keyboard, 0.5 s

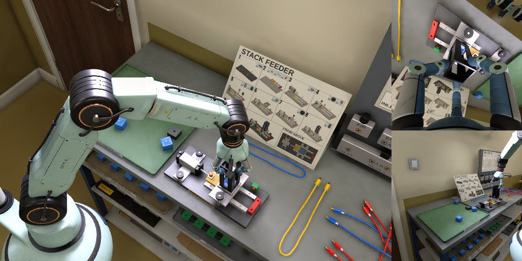R 105 1023 635, 6 100 5, -79 2 61, 44, tips 0 -24 145, 29 16 146, -29 17 147. Base. Camera 2104, 0 80 60, 100 1 0

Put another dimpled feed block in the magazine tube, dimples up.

> f1 w1 k4 j3 x15 index 0 1 0 middle -1 1 -1
